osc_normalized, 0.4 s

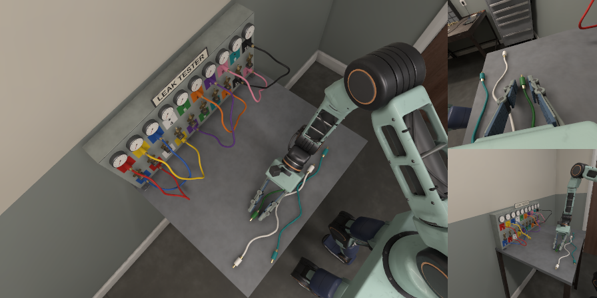R 391 102 22, 0 83 -56, 100 0 0, 29. Base. Camera 319 224 938, 30 -21 -93, -75 -65 -10

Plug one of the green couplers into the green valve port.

[-0.003, 0.003, 0.000, 0.006, 0.009, -0.004, 1.00, 0.000, 0.000, 0.000]
